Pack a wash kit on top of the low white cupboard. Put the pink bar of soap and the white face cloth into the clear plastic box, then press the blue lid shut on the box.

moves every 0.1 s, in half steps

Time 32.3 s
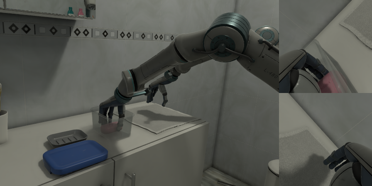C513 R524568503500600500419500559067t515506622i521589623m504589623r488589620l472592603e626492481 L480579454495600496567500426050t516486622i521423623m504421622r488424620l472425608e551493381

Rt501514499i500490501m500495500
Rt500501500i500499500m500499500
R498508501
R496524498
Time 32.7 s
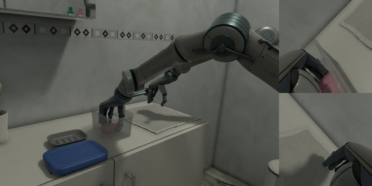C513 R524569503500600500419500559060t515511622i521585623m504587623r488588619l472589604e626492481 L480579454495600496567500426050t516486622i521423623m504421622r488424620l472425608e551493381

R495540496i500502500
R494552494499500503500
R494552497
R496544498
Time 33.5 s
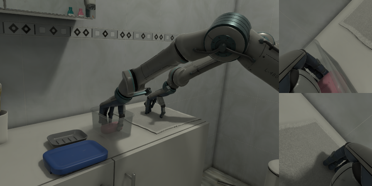C513 R522582502499600499419499558064t515508622i521587623m504587623r488588619l472589604e621498479 L480579454495600496567501426050t515486622i521423623m504421623r487425620l472425608e551493381

hold
R500510500t501506500i500496500m500495500r500495500l500496501 Lt500486497i500512499r501503500
R500504500e502500503 Lt500495499i500504500m500501500r500501500
R501504502i500495500r500495500e503500505 Lt500501500i500499500m500499500r500499500l500499500
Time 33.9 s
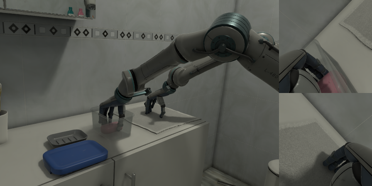C513 R522582502499600499419500558059t515510622i521585623m504585623r488584619l472586605e621498480 L480579454495600496567500426050t515486622i521422623m504420623r488424620l472425608e551493381

R501504502i500496500m500495500r500495500e502500503 L500502500t500503500i500497500m500497500r500497500l500497500
Rt500502500i500495500m500495500r500495500 L510502490t499505500i500496500m500495500r500495500l500495499
Rt500502500i500495500m500495500r500495500l500501500 L519500478t499508499i500490499m500491500r500486500l500490498
Rt500503500i500495500m500495500r500495500l500505499 L524498473t500505499m500494500e511476475
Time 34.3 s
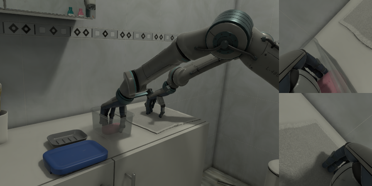C513 R522582502499600499419500558052t515512622i521580623m504580623r488579619l472585605e622498480 L482579451495600496567501426061t515492622i521417623m504415623r487418620l472420607e552490380

Rt500504500i500495500m500495500r500495500 L525498472t500502500i500495500m500497500r500492499l500492498e512476477
Rt500505500i500495500m500495500r500495500 L525498472r500499499l500494498e516474479
Rt500505500i500495500m500495500r500495500 L525496475t500499500e516474484
Ri500495500m500495500r500495500 L514484485i500501500e512480484
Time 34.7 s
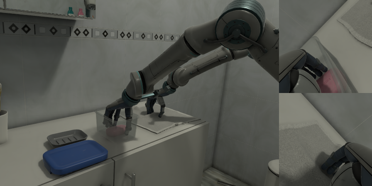C513 R522582502499600499419500558044t515515622i521574623m504574623r488573619l472589604e622498480 L487578445495600496567501426067t515493622i521411623m504412623r487411619l472411604e555485375

Rt500504500i500494500m500495500r500495500 L503470498e508488486
Rt500504500i500494500m500495500r500495500 L494454506e507492484
Ri500494500m500495500r500495500 L492440509e507490484
Rt500505500i500494500m500495500r500495500 L492424509e511486482
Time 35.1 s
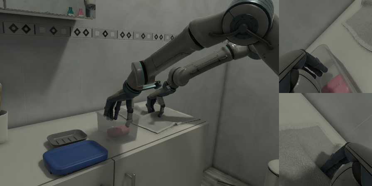C513 R522582502499600499419500558035t515518622i521568623m504569623r488566619l472589604e622498480 L487569446495600496567501426066t515493622i521412623m504412623r487411619l472411604e557482372

Rt500505500i500493499m500495500r500495500 L493418504e511484480
Rt500506500i500493499m500495500r500495500 L489420488498500501500e512486473
Rt500506500m500495500r500495500 L481432470498500504500
Rt500506500m500495500r500495500 L470470443496502505500
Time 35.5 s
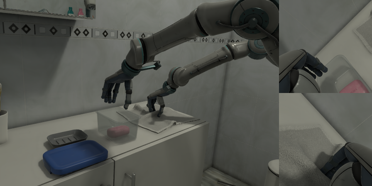C513 R522582502499600499419500558023t515523622i521561622m504562623r488560620l472589604e622498480 L485552443494600495567501426066t515493622i521412623m504412623r487411619l472411604e559479366

Rt500506499i500497499m500495500r500495500 L459504420494502506500
Rt500506500i500496499m500495500r500495500 L456524410492502507500
Rt500506500m500495500r500495500 L455528408493502508500
Ri500502500m500495500r500495500 L458526409493500508500
